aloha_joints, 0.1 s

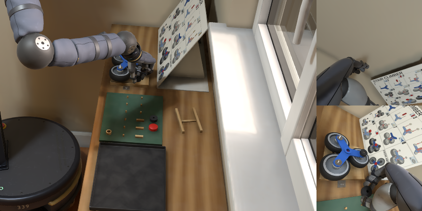R joints 8 60 -33 106 65 -41 -17, 445 -288 841, 0 0 -100, 74 67 0, 19, tips 15 28 124, 24 62 125, 7 62 125, -10 42 57, -22 41 51. L joints 87 -7 -36 71 26 -115 41, 610 -23 1313, 0 0 -100, -100 0 0, 96, tips 15 12 123, 21 -106 124, 4 -106 125, -13 -107 122, -28 -104 102. Torso joints 782. Camera 111 -1605 1815, 24 74 -63, 97 -24 8
[1.519, -0.115, -0.637, 1.247, 0.453, -2.009, 0.719, 1.00, 0.015, 0.012, 0.123, 0.021, -0.106, 0.124, 0.004, -0.106, 0.125, -0.013, -0.107, 0.122, -0.028, -0.104, 0.102, 0.134, 1.055, -0.580, 1.844, 1.132, -0.722, -0.304, 0.19, 0.015, 0.028, 0.124, 0.024, 0.062, 0.125, 0.007, 0.062, 0.125, -0.010, 0.042, 0.057, -0.022, 0.041, 0.051, 0.782]

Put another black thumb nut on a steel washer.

[1.519, -0.115, -0.637, 1.247, 0.453, -2.009, 0.719, 1.00, 0.015, 0.012, 0.123, 0.021, -0.106, 0.124, 0.004, -0.106, 0.125, -0.013, -0.107, 0.122, -0.028, -0.104, 0.102, 0.179, 1.049, -0.623, 1.891, 1.198, -0.782, -0.422, 0.04, 0.016, 0.041, 0.120, 0.023, 0.056, 0.123, 0.006, 0.055, 0.122, -0.010, 0.042, 0.056, -0.021, 0.042, 0.051, 0.782]
